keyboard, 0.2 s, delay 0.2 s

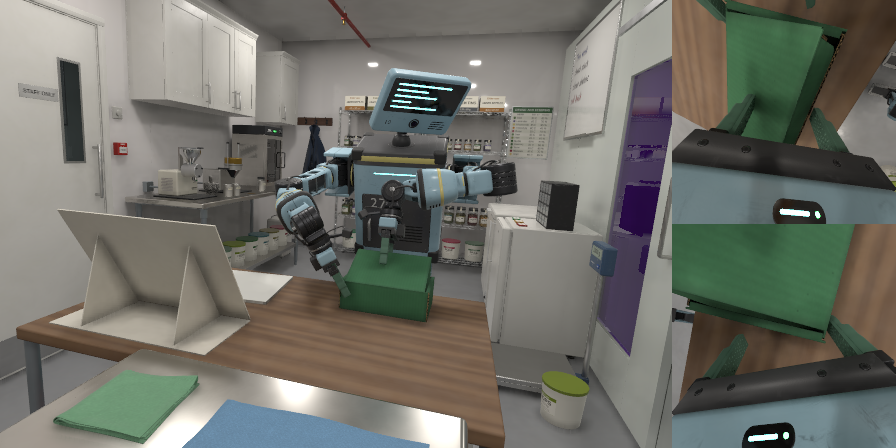R 34 368 1113, 50 86 6, 12 -1 -99, 110. L 158 306 1158, -10 93 -35, 27 37 89, 77. Base. Camera 1280, 1 17 99, 100 -4 0

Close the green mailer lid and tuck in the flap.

L> d1 f1 w3 i5 l1 z2
